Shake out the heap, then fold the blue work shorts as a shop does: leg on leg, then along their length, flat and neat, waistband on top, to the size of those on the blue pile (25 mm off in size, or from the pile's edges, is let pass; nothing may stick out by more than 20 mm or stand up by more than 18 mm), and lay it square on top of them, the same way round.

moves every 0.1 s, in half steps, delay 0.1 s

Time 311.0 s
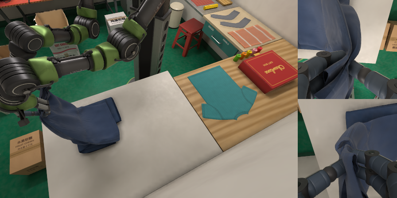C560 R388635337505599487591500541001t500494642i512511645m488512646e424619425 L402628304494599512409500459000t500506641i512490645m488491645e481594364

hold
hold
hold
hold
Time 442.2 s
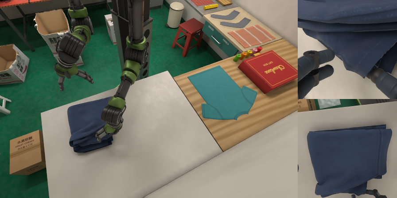C560 R414654356500600500591500541126t500425646i512574647m488574647e411628442 L447702299445577468566564539030t500523645i512476646m488476646e490631391

L506502506i500504500m500504500
L506502506499500502500t500495500i500506500m500505500
L506502506498500503500t500495500m500505500
L506502506497500505500t500495500i500505500m500505500
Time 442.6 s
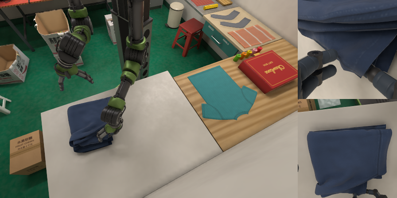C560 R414654356500600500591500541126t500425646i512574647m488574647e411628442 L448702299445577468567563539021t500519645i512481647m488480647e491631392

L506502506497500505500t500495500i500506500m500505500
L506502506497500505500t500495500i500506500m500505500
L506502506497500505500t500496500i500506500m500505500
Lt500498500i500502500m500503500
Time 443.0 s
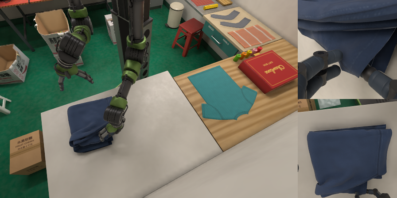C560 R414654356500600500591500541126t500425646i512574647m488574647e411628442 L449703300443575467565566538010t500513645i512487647m488486647e491631394

L502500504t500488495i500510496m500510496
Lt500479490i500516493m500516493
Lt500477487i500518491m500518491
Lt500478486i500519490m500519491
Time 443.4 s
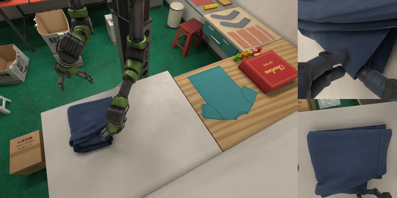C560 R414654356500600500591500541126t500425646i512574647m488574647e411628442 L449703300442574466564567537000t500505642i512494645m488492644e491631394

Lt500478486i500519490
Lt500478486i500519490m500519491
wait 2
L500498500
L502498497
L504498493
L505500491
L506500490
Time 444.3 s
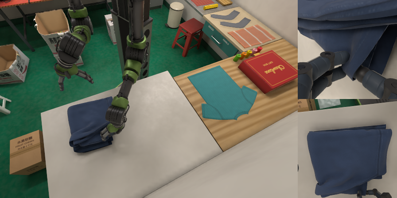C560 R414654356500600500591500541126t500425646i512574647m488574647e411628442 L449703299442574466564567537000t500504642i512495644m488493644e491631393

L507500488
L507500485
L507500485
L507498485
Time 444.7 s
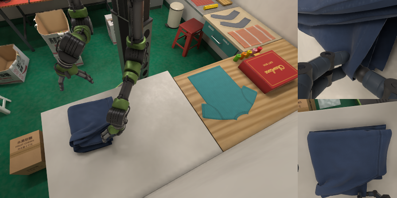C560 R414654356500600500591500541126t500425646i512574647m488574647e411628442 L451703297442574467564567537000t500504642i512495644m488493645e490631391

L507498488
L505498491
L504500493
hold
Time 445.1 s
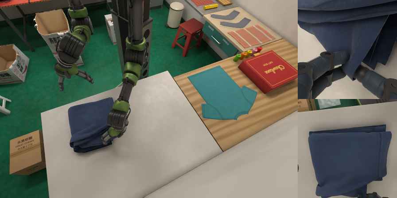C560 R414654356500600500591500541126t500425646i512574647m488574647e411628442 L452704295442574467564567537000t500504642i512495644m488493645e490631389

hold
hold
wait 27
R500508500t500501500i500499500m500499500
R499518497t500503500i500497500m500497500
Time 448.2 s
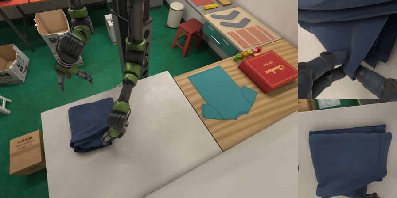C560 R414654356500600500591500541126t500425646i512574647m488574647e411628442 L452704294442574466564567537000t500504642i512495644m488493645e490631389

R498532492500502500500t500505502i500496501m500496501
R498542487500504500500t500502500i500498500m500498500
R499552483t500504501i500497501m500497501
R500558481498504499500t500513503i500490503m500490503
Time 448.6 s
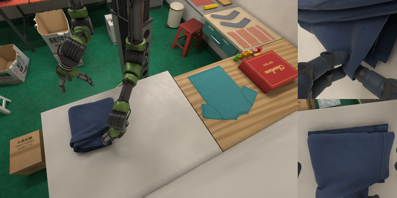C560 R414659354500600501592500540125t500429647i512571647m488571647e411628441 L452704294442574466564567537000t500504642i512495644m488493645e490631389

R500562481498504499500t500502499i500497499m500497499
R500564481498504499500t500500498
R500564481500504500500t500497497i500501498m500501498
R498564480500504500500t500501499i500498499m500498499
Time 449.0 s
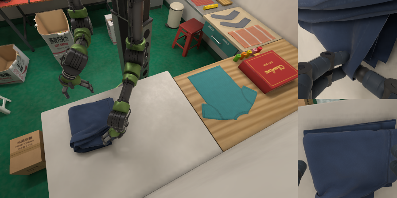C560 R414670350500600500592500538116t500433646i512566647m488566647e411628440 L452704294442574466564567537000t500504642i512495644m488493645e490631389

R498564480499506502500t500504500i500496500m500496500
R498564480t500505500i500496500m500496500
R500562481497504501500i500496500m500496500
R500560484498504499500t500505501i500496501m500496501
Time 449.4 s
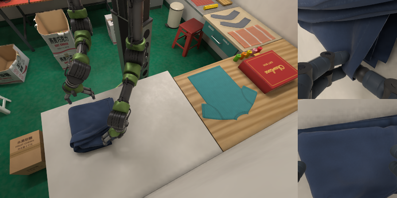C560 R413681346500600501593500536108t500437646i512562647m488562647e411627436 L452704294442574466564567537000t500504642i512495644m488493645e490631389

R500554488t500515502i500488502m500488502
R498548492t500502500i500499500m500499500
R498544496t500506500i500496500m500496500
R498542496t500494498i500503498m500503498
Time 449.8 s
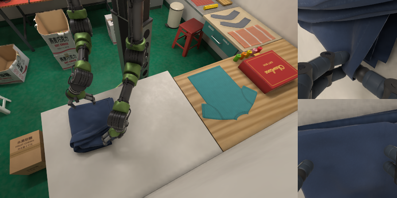C560 R413690344500600500594500534093t500445647i512556648m488556648e412626434 L452704294442574466564567537000t500504642i512495644m488493645e490631389

R499540497i500502499m500502499
R499538497
R498530499
R499522502
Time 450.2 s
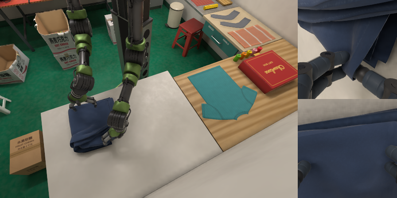C560 R413697343500600500594500534099t500441645i512558647m488558647e412625432 L452704294442574466564567537000t500504642i512495644m488493645e490631389

R499516502
R499514502
R499510502
R501508503
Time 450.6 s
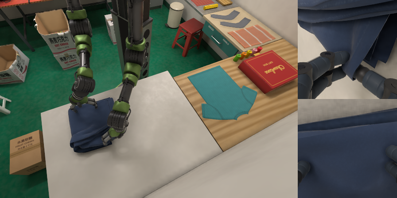C560 R413700343500600500594500534100t500441645i512558647m488558647e412625431 L452704294442574466564567537000t500504642i512495644m488493645e490631389

R501504503
hold
hold
hold
hold
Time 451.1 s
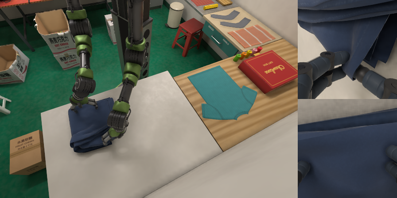C560 R413701343500600500594500534100t500440646i512558647m488558647e412625431 L452704294442574466564567537000t500504642i512495644m488493645e490631389

hold
hold
Rt500500501
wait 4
Rt500504500i500497500m500497500
Rt500508501i500494501m500494501
Rt500509501i500493501m500493501
Rt500506500
Rt500502500i500497500m500497500
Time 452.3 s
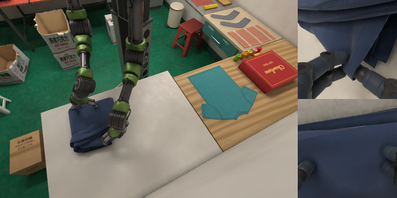C560 R413701343500600500594500534086t500449647i512551648m488552648e412625431 L452704294442574466564567537000t500504642i512495644m488493645e490631389

Rt500500499m500499499
Ri500499499
R499500502t500499499i500500499
R499504502
R499506502t500501500i500499500m500499500
R501508503t500501500i500499500
hold
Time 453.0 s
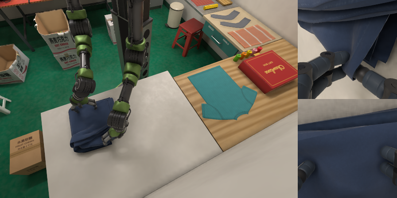C560 R413702343500600500594500534085t500448646i512550647m488551647e412625431 L452704294442574466564567537000t500504642i512495644m488493645e490631389

hold
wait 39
R499504502
R499506502
R498506503500498500500
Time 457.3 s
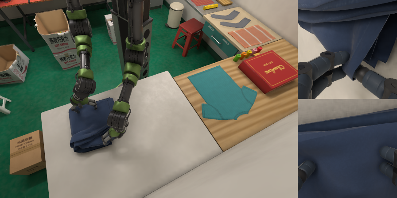C560 R413703343500600500594500534085t500448646i512550647m488550647e412625431 L452704294442574466564567537000t500504642i512495644m488493645e490631389

R499504506
R498502508500496500500
R497502510500494500500
R498502511500492500500
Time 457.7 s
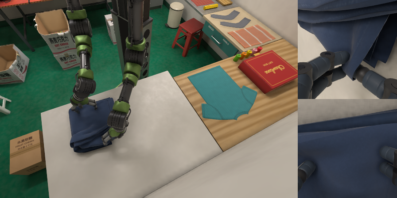C560 R413703343500600500594500535085t500448646i512550647m488550647e412625432 L452704294442574466564567537000t500504642i512495644m488493645e490631389

R497504512500492500500
R497502512500492500500m500499500
R497502510500494500500
hold
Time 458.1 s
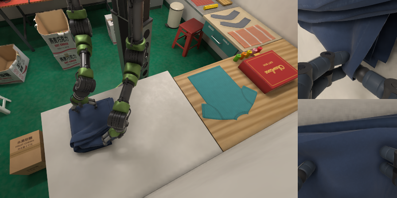C560 R413703344500600499592500539085t500448645i512550647m488550647e412626434 L452704294442574466564567537000t500504642i512495644m488493645e490631389

hold
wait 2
L499496502t500480488i500517492m500517492
R499502506 L497494501t500491496i500507497m500508497
L496492500t500505502i500496501m500498501
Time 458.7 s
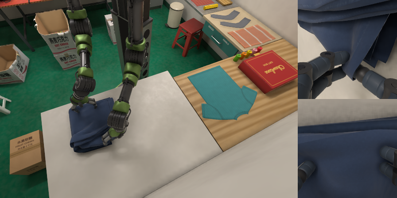C560 R412703345500600499591500540085t500448645i512550647m488550647e411626434 L452704294442574466564567537000t500505642i512495645m488493645e490631389

L496492500t500511503i500491502m500493502
L495492497t500514503i500489502m500491502
L497492498t500512502
L496492500i500494501m500494501
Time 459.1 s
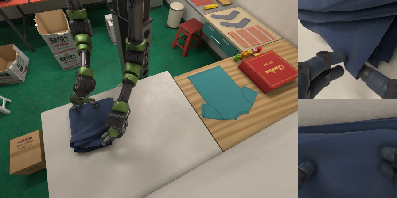C560 R412703345500600499591500540085t500448645i512550647m488550647e411626434 L451703294442574466564567537011t500515645i512486646m488486647e490631388

L496494500t500506501i500496500m500496500
L496494500t500507501i500496500m500496500
L496494500t500507500m500497499
L496494500t500509500i500495500m500495500
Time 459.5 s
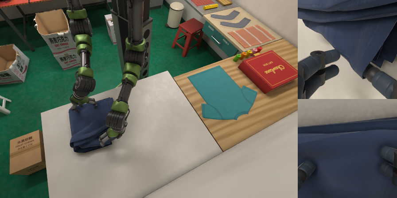C560 R412703345500600499591500540085t500448645i512550647m488550647e411626434 L450702293442574466564567537023t500521646i512481647m488481647e490631388

L496494500t500508500
L501496498t500507500
L507496500t500507500i500496500m500497500
L515498498i500497500m500497500
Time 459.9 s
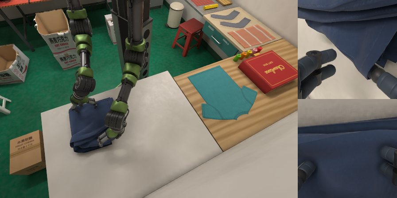C560 R412703345500600499591500540085t500448645i512550647m488550647e411626434 L450701293442574466564567537032t500527645i512477647m488477647e490631388

L520498498t500508501i500496500m500496500
L525498497
L528494496t500506501i500497500m500496500
L531492495
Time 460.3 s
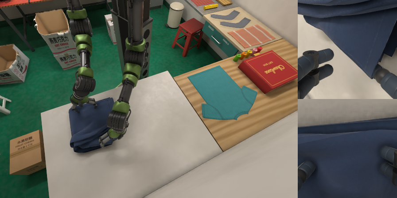C560 R412703345500600499591500540085t500448645i512550647m488550647e411626434 L453701292442574467564567538043t500533646i512473647m488473647e490631388

L531490495i500497500m500497500
L532488498t500502500
L532486498i500498500m500498500
L524482498
